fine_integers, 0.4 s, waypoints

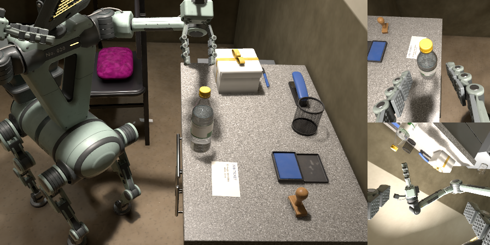R 349 -146 1181, 44 83 -35, -89 33 -32, 116. L 617 145 1116, 53 -44 -73, -52 -85 13, 60. Camera 1228 -581 1704, -51 56 -66, 72 69 4
34879,-14589,118122,-12876,14765,4861,11600,61711,14465,111621,25760,-6568,9595,6002

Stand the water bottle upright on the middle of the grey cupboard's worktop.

34878,-14589,118127,-12879,14749,4883,11600,66351,10688,112018,28912,-5695,7536,6001
